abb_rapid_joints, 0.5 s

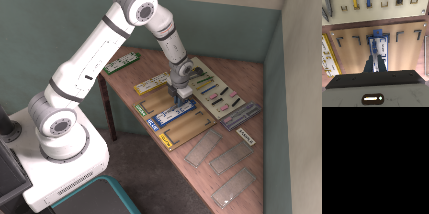R joints 2 45 114 0 22 0, 537 -19 46, -1 0 -100, -4 -100 0, 13. Torso joints 572. Base. Camera -39 -668 1151, 36 49 -80, 80 -60 0
MoveAbsJ [2.2,44.8,113.8,-0.3,21.8,0.4], vmax, fine, tool0;
g_MoveTo 13.1;
Set_torso [572.1];
Set_base [0.0,0.0,0.0];

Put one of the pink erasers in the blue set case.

MoveAbsJ [3.8,47.2,100.4,-0.2,32.7,-1.3], vmax, fine, tool0;
g_MoveTo 24.2;
Set_base [0.1,0.0,0.0];
